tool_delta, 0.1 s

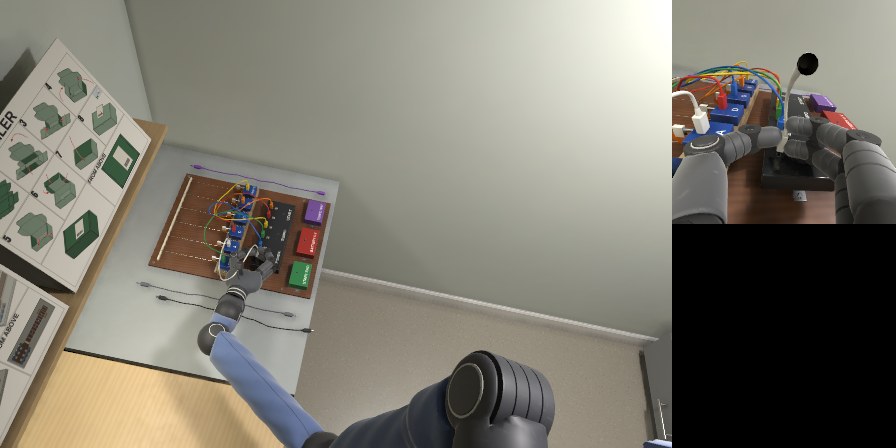R -68 1490 858, 26 23 94, 96 -13 -23, 2, tips 0 -14 158, 15 11 160, -15 11 160. Base. Camera 1557, 10 83 55, 99 -12 0

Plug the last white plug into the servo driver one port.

R496499501500501499498t500510494i500493496m500492496 B500500500
